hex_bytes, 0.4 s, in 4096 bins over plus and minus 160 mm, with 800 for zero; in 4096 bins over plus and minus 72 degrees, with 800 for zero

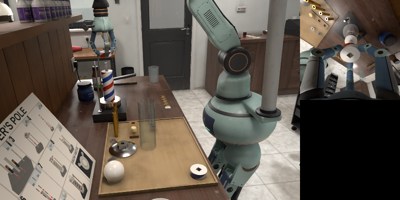R -202 193 1021, 1 100 0, -36 1 93, 44, tips 0 -30 146, 26 15 146, -26 15 146. Base. Camera 494, -1 39 92, 100 3 0

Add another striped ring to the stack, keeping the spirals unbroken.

81B81B8787F18057EFCB7800800800800800800800800800800800800
